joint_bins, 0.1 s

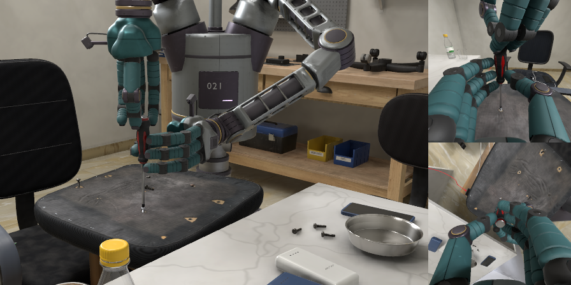R joints 23 60 36 70 -56 68 -151, 838 -261 214, 0 0 -100, -100 7 0, 18, tips 0 -22 231, 37 7 232, 0 25 234, -37 18 234. L joints 32 103 41 89 119 43 -136, 827 -237 121, 75 -66 -1, -66 -75 0, 18, tips 0 26 232, 37 -26 234, 0 -20 234, -37 -14 234. Torso joints 175. Camera 2074 -178 461, -97 8 -25, 8 100 1

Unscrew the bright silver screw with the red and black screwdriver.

128 128 128 128 128 128 128 4 128 128 128 128 128 128 128 128 128 128 128 128 128 128 128 128 128 128 128 4 128 128 128 128 128 128 128 128 128 128 128 128 128
